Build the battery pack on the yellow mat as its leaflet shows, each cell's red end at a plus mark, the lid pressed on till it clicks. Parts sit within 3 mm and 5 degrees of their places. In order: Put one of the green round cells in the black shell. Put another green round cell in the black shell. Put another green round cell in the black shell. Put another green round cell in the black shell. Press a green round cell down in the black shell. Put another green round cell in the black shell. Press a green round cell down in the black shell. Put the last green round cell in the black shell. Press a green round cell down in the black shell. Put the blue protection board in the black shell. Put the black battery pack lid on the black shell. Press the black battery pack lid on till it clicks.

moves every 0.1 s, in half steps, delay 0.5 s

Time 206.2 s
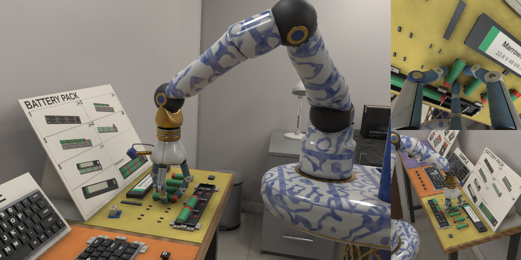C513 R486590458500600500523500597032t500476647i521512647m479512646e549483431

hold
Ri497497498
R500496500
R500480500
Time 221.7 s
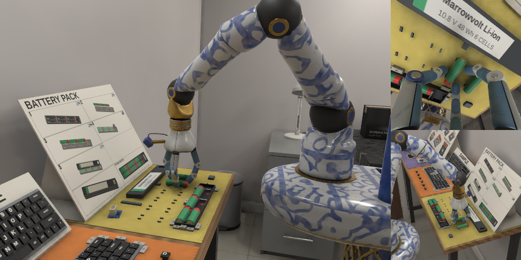C513 R492589483501600500523500597036t500474646i523514646m478513646e544480442

Rt500504500i497499500m502499500
Rt500503499i496498498m504497498
Rt500503497i498497497
Rt500506498i495496498m505496498
hold
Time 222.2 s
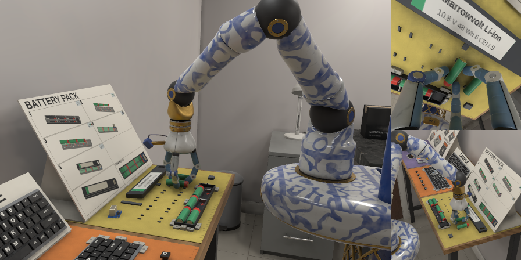C513 R492590483500600500523500597030t500477647i520512646m480511646e544480442

hold
hold
R500478500
R500458500
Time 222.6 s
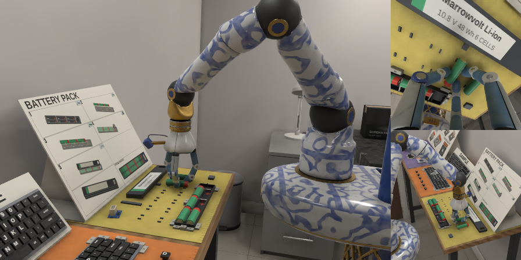C513 R492590483500600500523500597023t500479646i516510645m484510646e544480442

R503452495500494500500
R504460486502482499500e527482492
R513472465507458496500
R521482444512432492500
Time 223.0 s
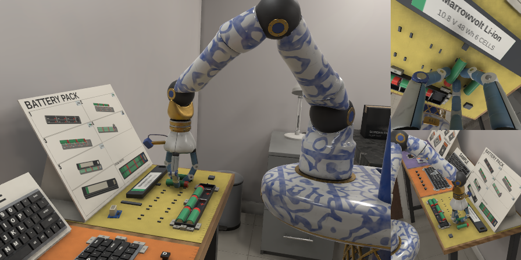C513 R492589483501600500523500597020t500480647i514510646m486510645e545479442

R528490430516414491500
R530494425519404494500
R532498422520402498500
R534500422519402501500
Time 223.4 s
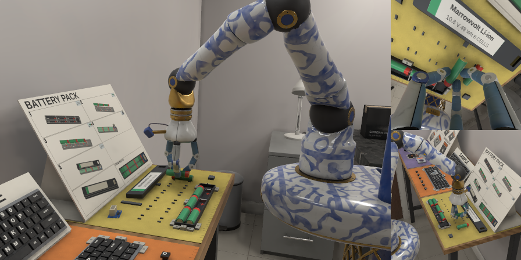C513 R493580481500600501514499599020t500480647i514510645m486510645e552474440

R533506426518404503500e571482492
R532510430516410506500
R524516447512430505500
R515518466506456505500
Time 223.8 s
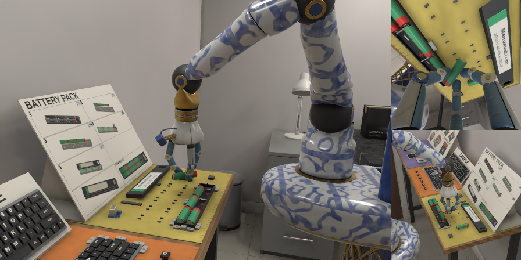C513 R499578466499599515451487586020t500480647i514510645m486510645e565470436

R506514484503480503500
R503504495500494500500
hold
hold
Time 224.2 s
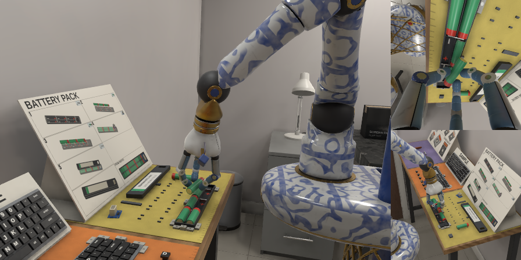C513 R505580451483596522409476533020t500480647i514510645m486510645e578466435

R500500500
hold
R500504500
R501510502
